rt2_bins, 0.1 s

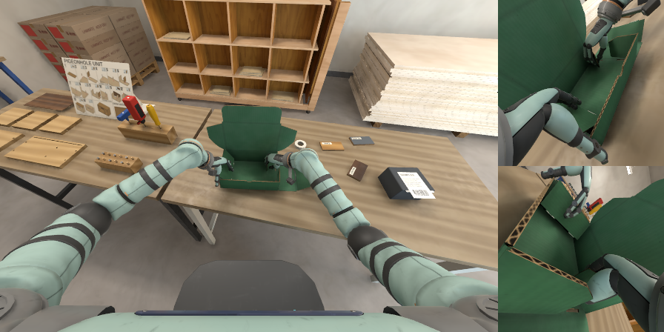R 554 -93 23, 26 12 -96, 55 80 25, 0, tips 15 37 102, 17 46 104, 5 46 103. L 476 99 58, -20 -12 -97, -85 51 11, 81, tips 13 9 104, 17 -87 105, 3 -87 106. Base. Head 0 49. Camera 91 0 608, 62 0 -78, 0 -100 0

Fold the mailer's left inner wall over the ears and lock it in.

0 128 128 128 128 128 128 255 128 128 128 128 128 128 128 128 128 129 130 128 130 125 112 2 128 125 129 128 130 128 128 128 128 128 128 128 128 128
